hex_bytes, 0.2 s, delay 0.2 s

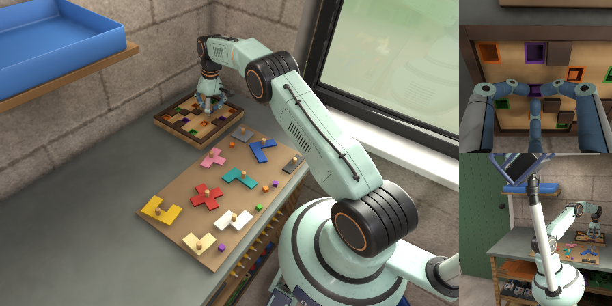R -29 701 956, 0 100 0, -91 0 -41, 21, tips 0 -19 132, 16 9 132, -16 9 133. Base. Camera 737, 5 69 72, 100 -7 0

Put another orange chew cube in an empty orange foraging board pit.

A4C7D17C380A8168A4D25800800800800800800800800800800800800
